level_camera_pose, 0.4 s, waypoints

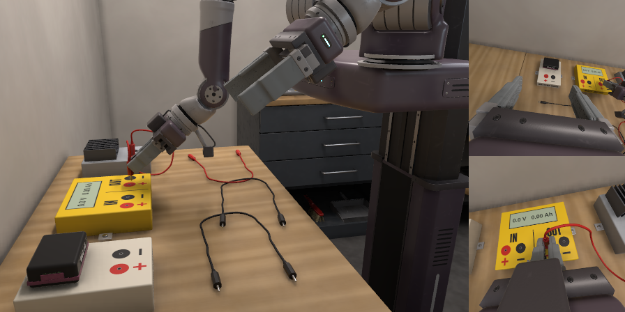R -211 275 807, -74 66 -15, -21 -2 98, 11. L 12 78 507, -79 60 -15, -18 1 98, 94. Base. Camera 1215, 0 30 95, 100 0 0
R447569452426566485479498598011 L503520377421560485482501598094 B500500500

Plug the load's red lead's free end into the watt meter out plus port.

R447569452426566486479498598000 L503520377421560484482502598094
